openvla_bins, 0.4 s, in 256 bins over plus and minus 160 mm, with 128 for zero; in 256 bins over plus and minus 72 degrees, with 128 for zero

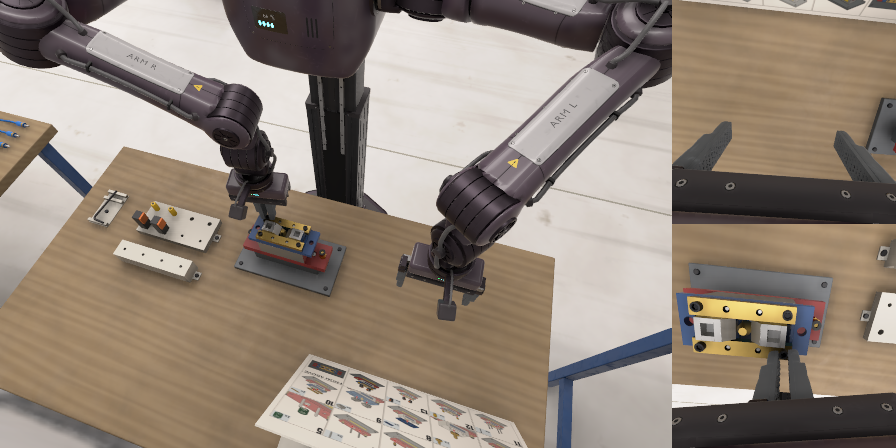R -146 -24 831, 2 49 87, -99 -10 8, 9. L 178 119 714, 3 49 87, -95 -25 17, 110. Base. Camera 857, -3 -49 -87

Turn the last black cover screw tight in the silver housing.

130 129 128 129 149 166 55 128 128 128 128 128 128 255 128 128 128
